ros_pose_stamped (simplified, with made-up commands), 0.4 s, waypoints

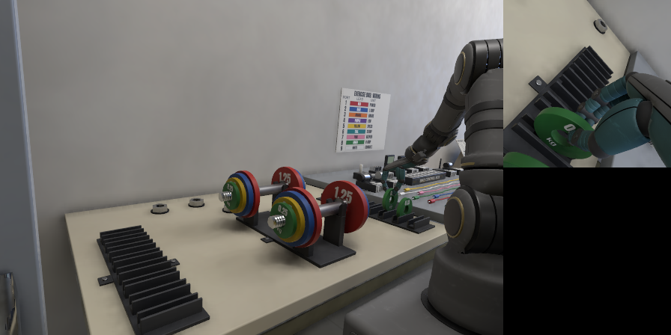R 385 -302 88, 0 0 -100, 100 0 0, 5, tips 13 31 104, 20 48 105, 7 48 105. Base. Camera -78 557 301, 80 -57 -18, -57 -82 4
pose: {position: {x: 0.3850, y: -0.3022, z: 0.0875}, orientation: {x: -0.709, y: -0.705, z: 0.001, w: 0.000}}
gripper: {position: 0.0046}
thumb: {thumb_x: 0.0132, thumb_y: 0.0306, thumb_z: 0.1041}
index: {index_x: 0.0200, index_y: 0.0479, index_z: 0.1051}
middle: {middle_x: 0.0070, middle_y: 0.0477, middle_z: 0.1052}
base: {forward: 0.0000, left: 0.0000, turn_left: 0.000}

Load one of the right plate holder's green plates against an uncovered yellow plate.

pose: {position: {x: 0.4297, y: -0.2148, z: 0.1247}, orientation: {x: -0.845, y: -0.534, z: 0.002, w: 0.002}}
gripper: {position: 0.0000}
thumb: {thumb_x: 0.0149, thumb_y: 0.0507, thumb_z: 0.0955}
index: {index_x: 0.0181, index_y: 0.0386, index_z: 0.1013}
middle: {middle_x: 0.0047, middle_y: 0.0375, middle_z: 0.1000}
base: {forward: -0.0001, left: -0.0001, turn_left: 0.000}
